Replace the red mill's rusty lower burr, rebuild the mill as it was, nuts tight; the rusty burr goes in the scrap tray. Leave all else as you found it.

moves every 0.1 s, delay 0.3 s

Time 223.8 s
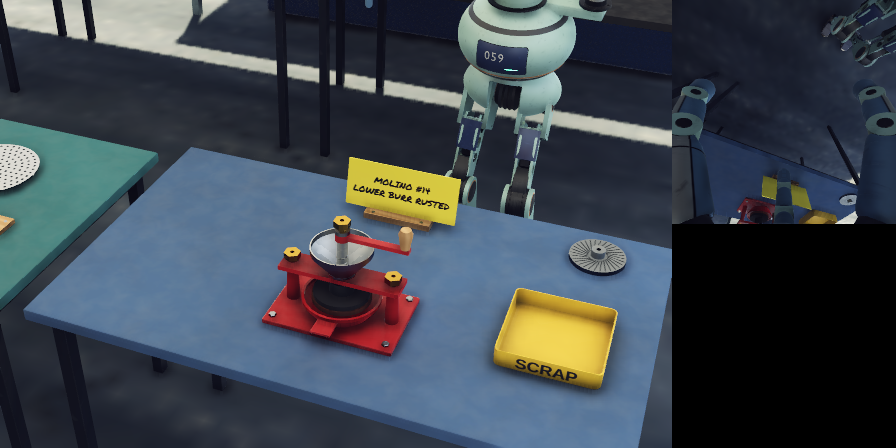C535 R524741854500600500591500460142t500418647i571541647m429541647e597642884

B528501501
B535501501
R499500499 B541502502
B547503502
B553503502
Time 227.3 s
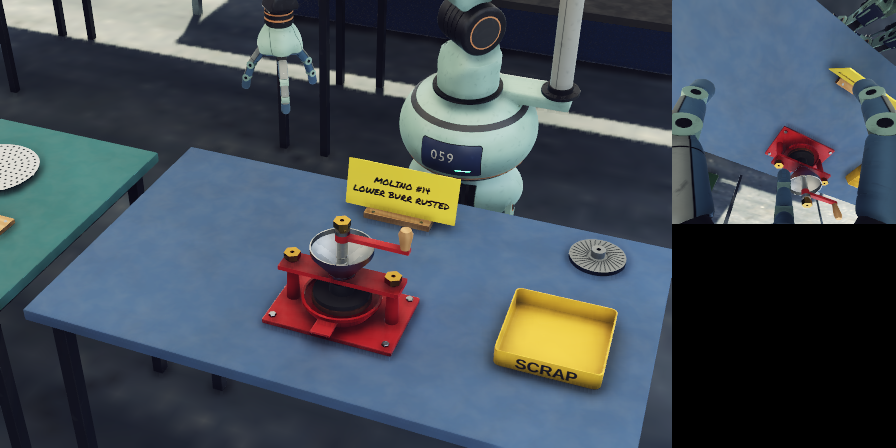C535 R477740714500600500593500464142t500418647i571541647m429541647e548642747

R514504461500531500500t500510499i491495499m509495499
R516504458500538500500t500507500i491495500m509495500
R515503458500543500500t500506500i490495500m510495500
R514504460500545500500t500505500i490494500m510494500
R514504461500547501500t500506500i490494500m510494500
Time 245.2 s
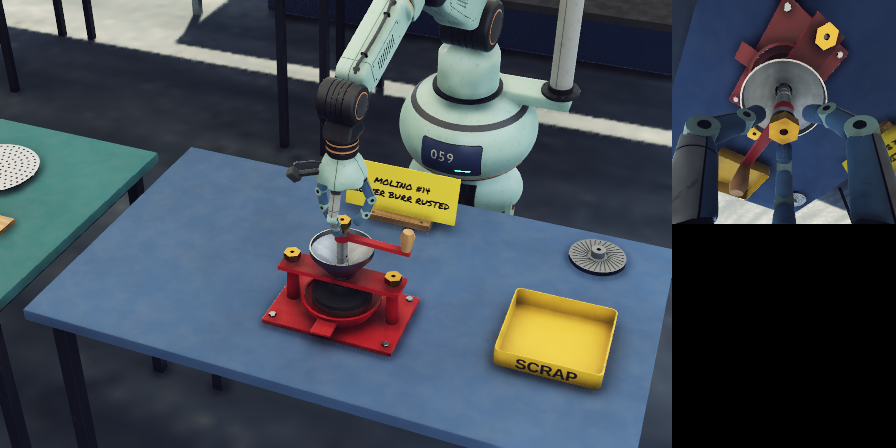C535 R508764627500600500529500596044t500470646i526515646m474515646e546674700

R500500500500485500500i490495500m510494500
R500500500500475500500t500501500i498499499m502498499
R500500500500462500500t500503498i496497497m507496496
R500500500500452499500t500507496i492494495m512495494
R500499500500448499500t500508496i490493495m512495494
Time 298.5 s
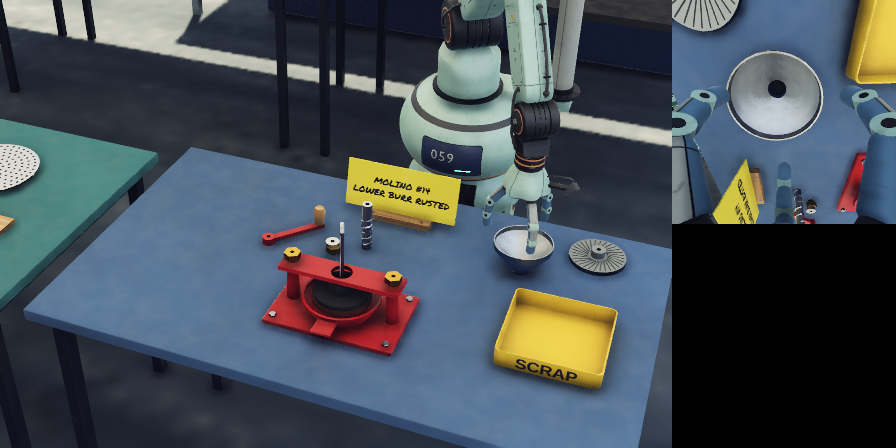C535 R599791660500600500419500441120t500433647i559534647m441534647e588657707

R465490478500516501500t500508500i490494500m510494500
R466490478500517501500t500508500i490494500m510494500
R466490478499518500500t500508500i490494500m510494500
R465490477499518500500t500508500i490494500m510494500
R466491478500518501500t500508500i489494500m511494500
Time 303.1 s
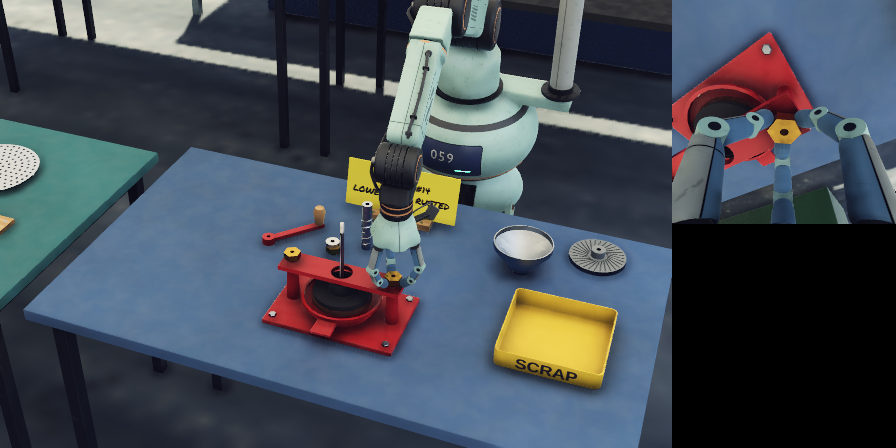C535 R533790617500600500522500402026t500479645i518511645m481509645e555685689

R501498499500446499500
R501498499500446499500
R501498500500445500500
R501498500500445500500i474481481
R501498500500445500500
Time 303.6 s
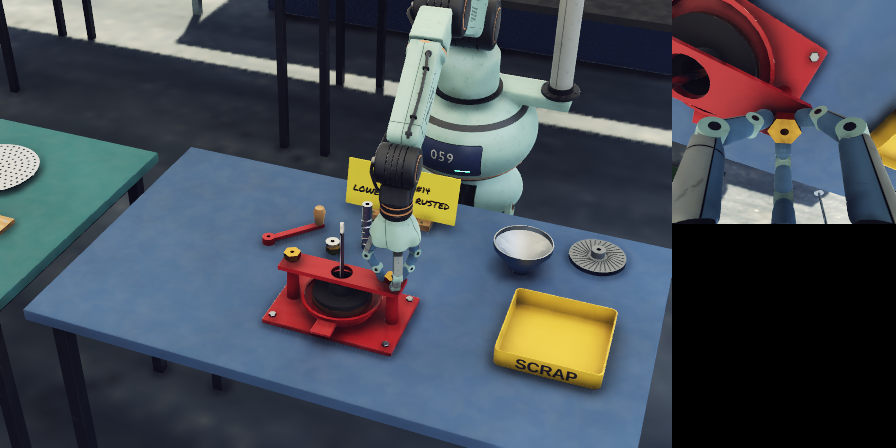C535 R533790617500600500595500467026t500479645i518510645m482509645e555686689

R501498500500446499500
R501498500500445499500
R500498500500458500500
R500498501500479500500i472484481m526485482
Rt500519491i474488484m522485485
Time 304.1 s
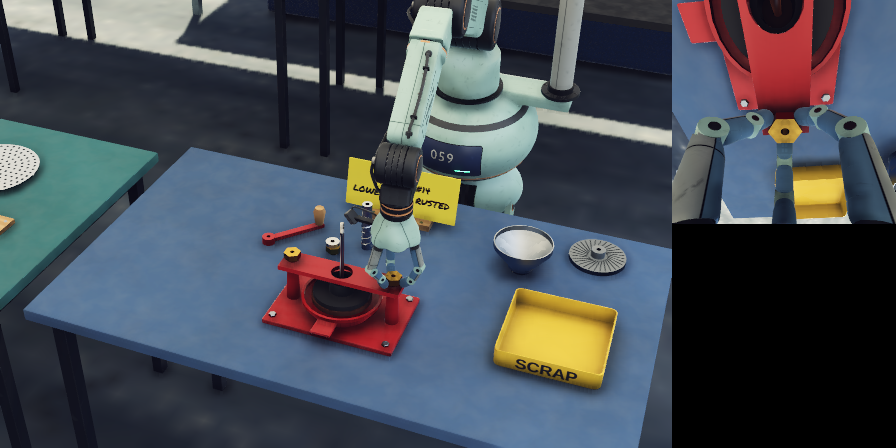C535 R533790617500600500577500564026t500479645i520509645m483511645e555686689

Rt500514494i478493489m515487490
R500498500500500500500
R500498500500501500500t500507497i488496495m508493495
R500498500500503500500t500501500i500499500m501500500
R500498500500510500500t500498500i502500500m499501500
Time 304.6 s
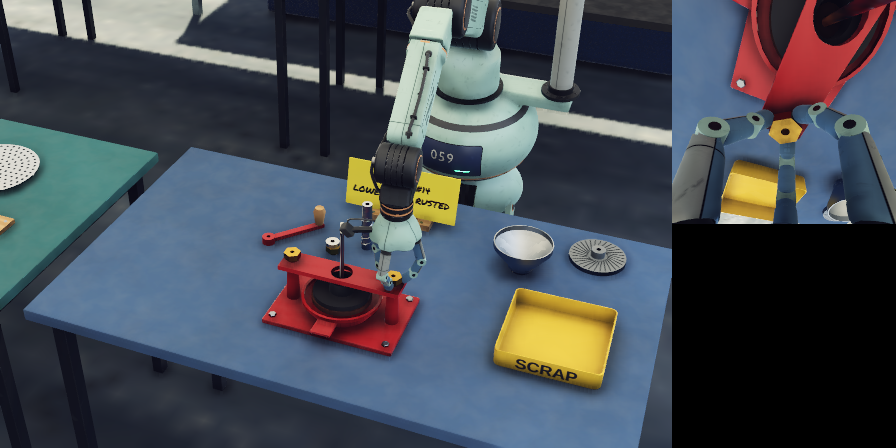C535 R533790617500600500547500588026t500479645i521507645m485513645e555685689

R500499500500519500500t500496500i504501500m498502500
R500500501500531500500t500494500i504504500m494502500
R501500501500544500500t500494500i504507500m492501500
R501500500500551501500t500495501i502506501m493500501
R500500499500554501500
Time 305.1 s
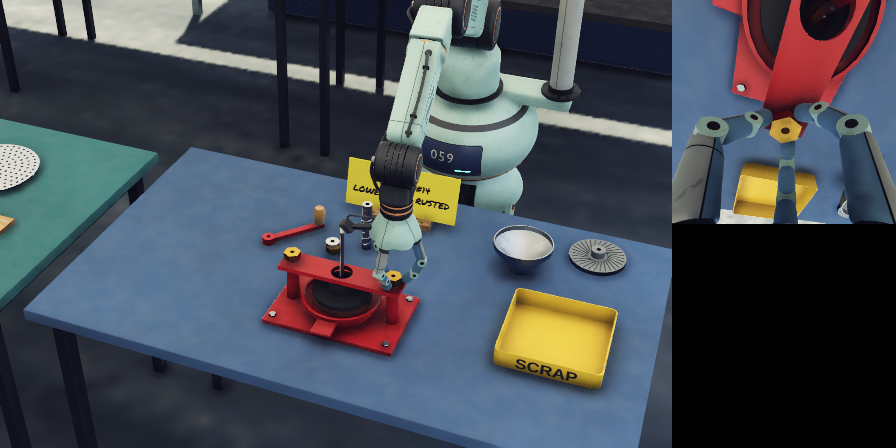C535 R533790617500600500560500580031t500477646i524507646m482515646e555685689

R500500500500555500500
R500500500500553500500i499501500
R500500500500554500500
R500500500500553500500
R499500500500554500500
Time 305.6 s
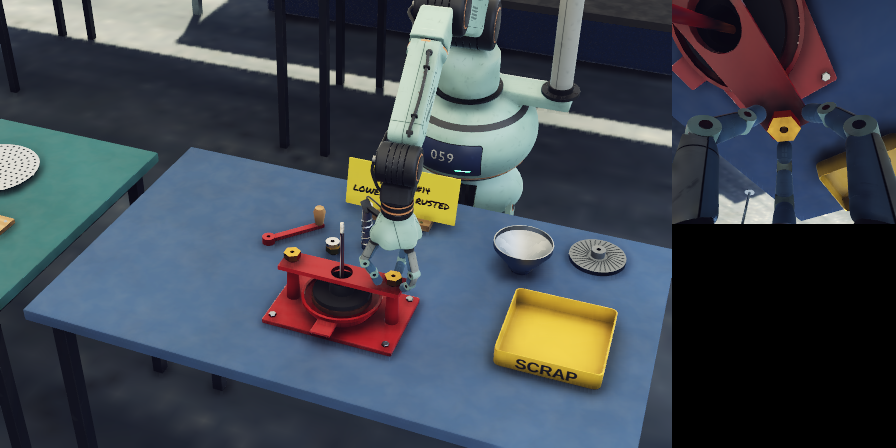C535 R533790617500600500600500501044t500470647i527514647m475515646e555685689

R500500500500555501500
R500500500500553501500
R500500500500554500500
R500500500500554500500
R500500500500554500500
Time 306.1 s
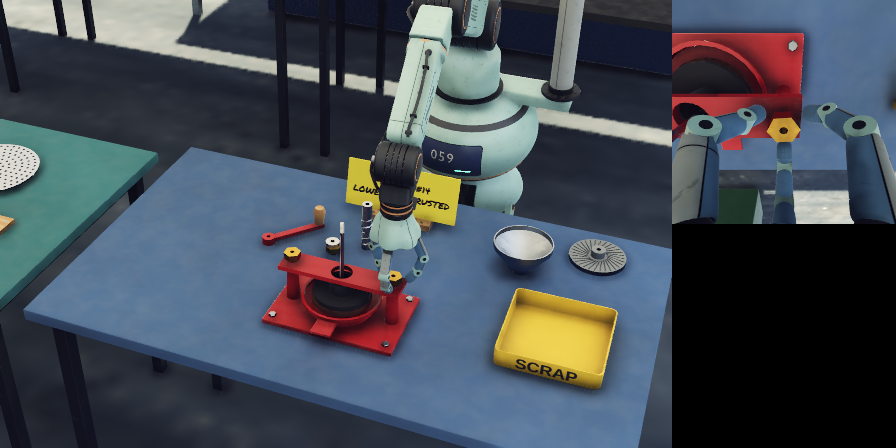C535 R533790617500600500554500416044t500470647i526515647m474515647e555685689

R500500500500555500500
R500500500500554500500
R500500500500554501500
R500500500500553501500
R500500500500553500500
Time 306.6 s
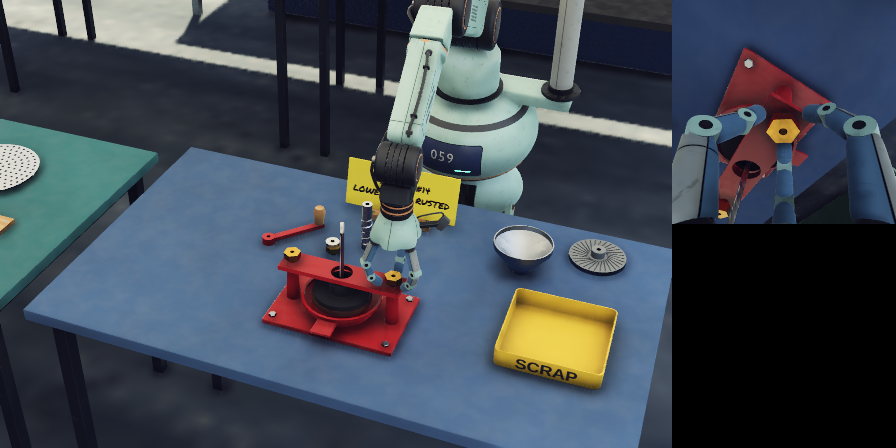C535 R533790617500600500457500410044t500470647i526515647m474515647e555685689

R500500500499554500500
R500500500500554501500
R500500500500554500500
R500500500500554500500
R500500500500554501500
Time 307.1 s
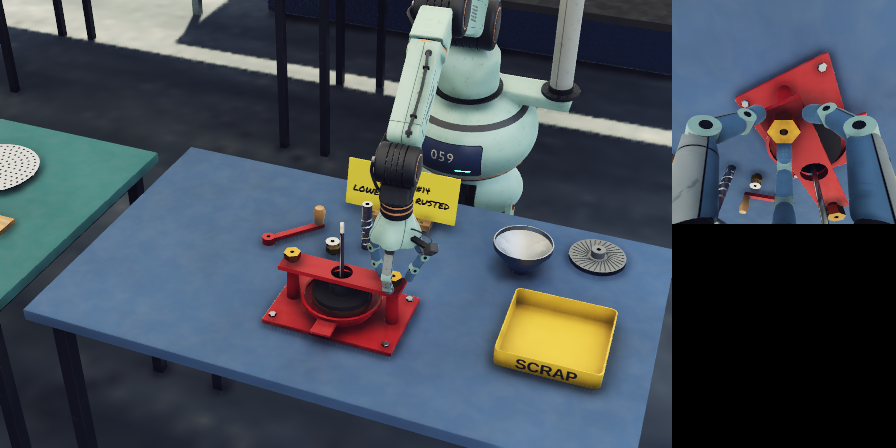C535 R533790617500600500401500489044t500470647i526515647m474515647e555685689

R500500500500554501500
R500500500500554500500
R500499500500554500500
R500500500500554501500
R500500500500543501500
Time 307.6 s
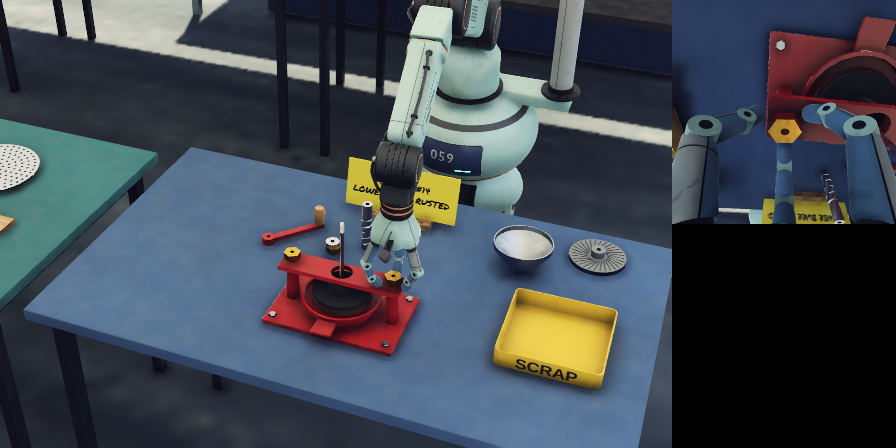C535 R533790617500600500438500578044t500470647i526515647m474515647e555685689

R500500500500521500500
hold
hold
hold
R500500500500498500500t500512500i490494500m510494500
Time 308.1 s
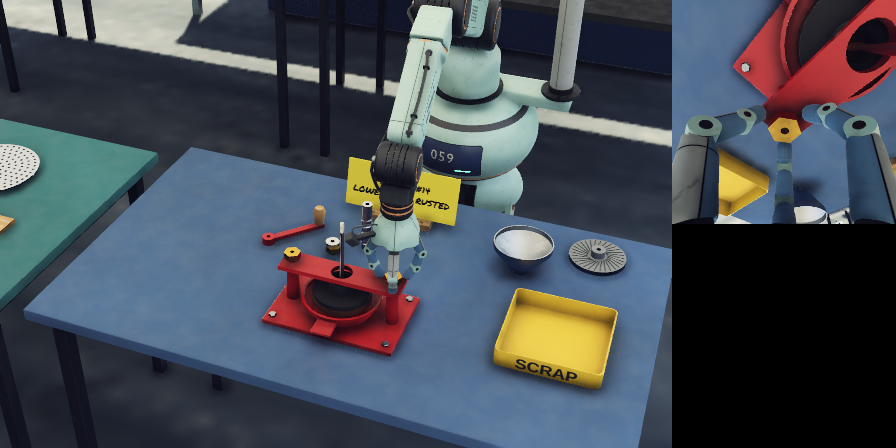C535 R533790617500600500512500599044t500470647i526515647m474515647e555685689

R500500500500495500500
R500500500500486500500t500509500i492496500m507495500
R500500500500475500500t500504498i495497497m505497497
R500501500500462500500t500507496i490493494m511494494
R500500500500452500500t500511494i486490492m516492492
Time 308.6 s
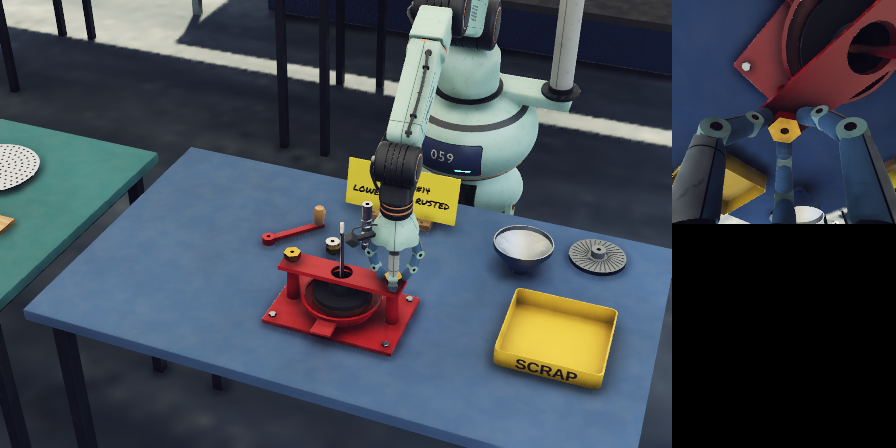C535 R533790617500600500506500600029t500478647i520512647m480512647e555685689

R500499500500448500500t500512494i486490492m517492492
R500499499500446499500i485490492
R500499499500445499500
R500499499500446500500m517492492
R500499499500446500500i486489492
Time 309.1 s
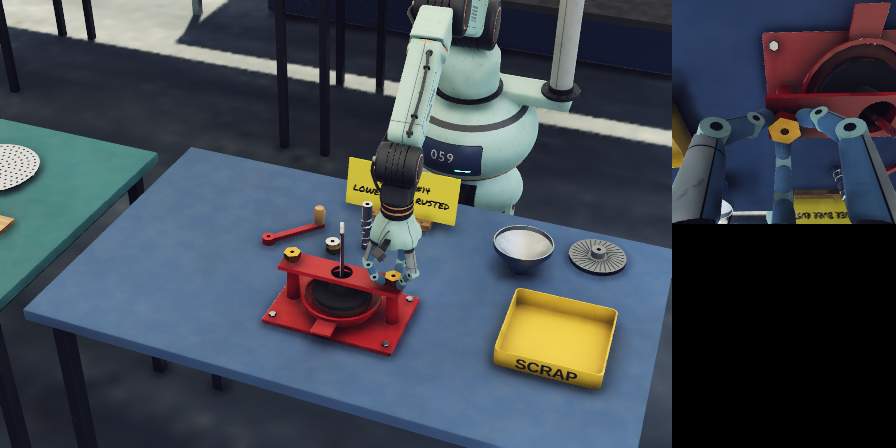C535 R533790617500600500432500573027t500480646i519512646m481511646e555685689

R500499499500446499500
R500499499500447499500
R500499499500446499500
R500499499500445499500
R500499499499446500500m518493492
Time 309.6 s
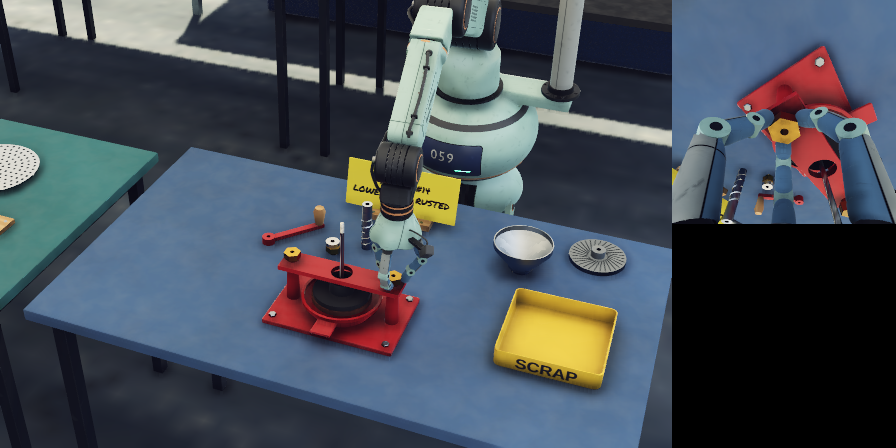C535 R533790617500600500402500481027t500479646i518511646m480510646e555685689

R501499499499446500500
R501499499500447499500
R501499499501447499500
R501499499500445500500
R501499499500445500500
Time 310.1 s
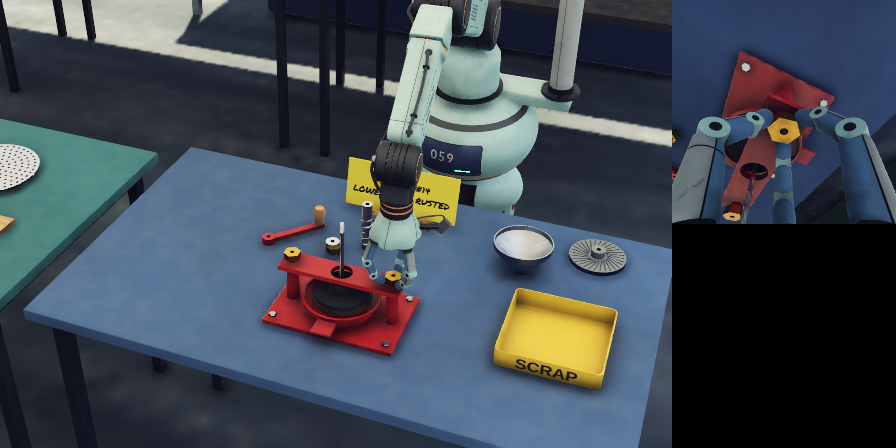C535 R533790617500600500464500407027t500479646i518511646m481510646e555685689

R501499500500446500500
R501499500500446499500
R501499500500446499500
R501499500500447500500
R501499500500446500500
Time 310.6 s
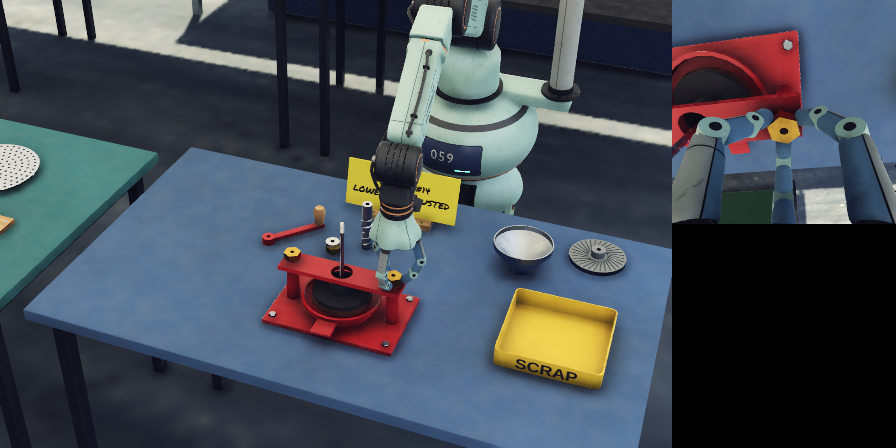C535 R533790617500600500561500421027t500479646i519510646m481510646e555685689

R501499500500446500500
R500499500500446500500
R500499500500445500500
R500499500500446500500
R500499500500446500500
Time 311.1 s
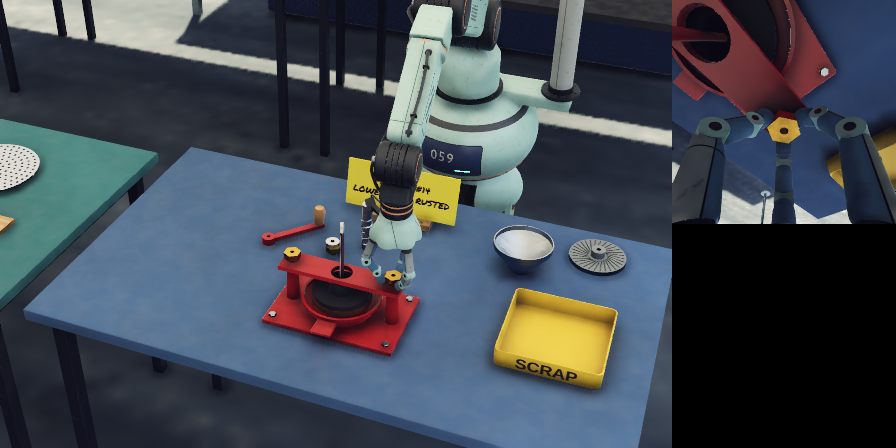C535 R533790617500600500600500509027t500479646i519510646m481510646e555685689

R500499500500449500500
R500499500500469500500
R500499500500489500500
Rt500508497i490493496m511496495
hold
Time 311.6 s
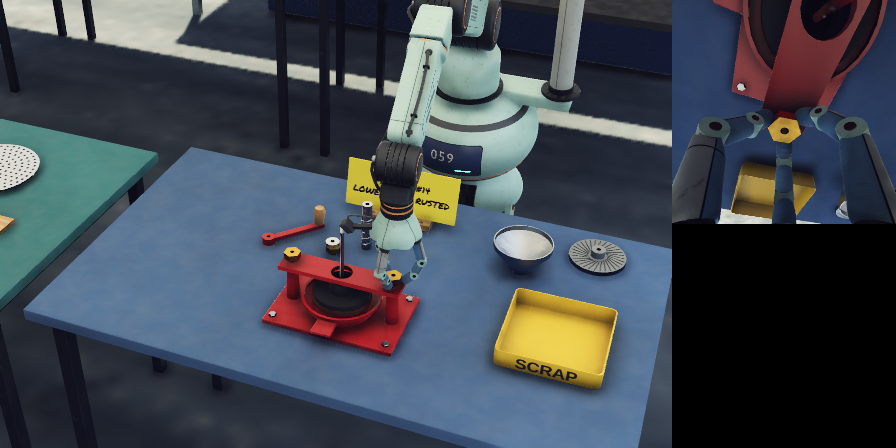C535 R533790617500600500550500586027t500479646i520510646m482511646e555685689

hold
hold
R499499500500502500500t500504499i495496498m506498498
R499499500500506500500t500499500i499500500m500499500
R499500500500514500500t500498500i502501500m498501500
